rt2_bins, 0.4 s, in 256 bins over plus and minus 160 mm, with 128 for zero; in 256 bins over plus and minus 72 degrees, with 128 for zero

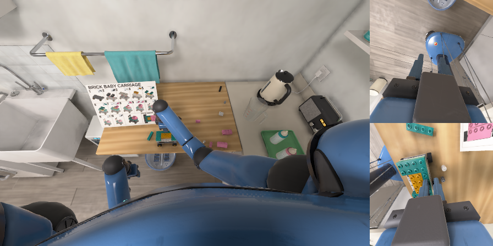R 510 38 93, -1 0 -100, 99 -14 -1, 15. L 264 234 91, 0 0 -100, 0 -100 0, 40. Base. Head -10 59. Camera 96 -12 833, 51 -9 -86, -17 -99 0

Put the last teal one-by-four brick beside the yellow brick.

0 129 142 141 128 128 100 215 128 128 128 128 128 128 145 128 128 128 128 128
